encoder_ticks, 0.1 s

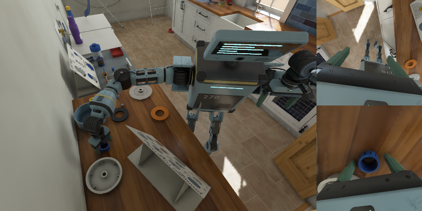R joints 118 83 -109 73 -86 80 -77, 408 -662 19, 1 1 -100, -92 40 -1, 85. L joints 149 38 -82 113 132 -105 83, 320 147 345, 0 0 -100, 0 -100 0, 110. Torso joints 458. Base. Camera 845 -301 868, -67 -7 -73, -9 100 -1
3396,2995,812,2883,1073,2958,1173,85,3742,2482,1114,3334,3549,855,2992,110,458,0,0,2048

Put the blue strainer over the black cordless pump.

3396,2995,813,2881,1074,2959,1172,45,3742,2482,1114,3334,3549,855,2992,110,458,0,0,2048
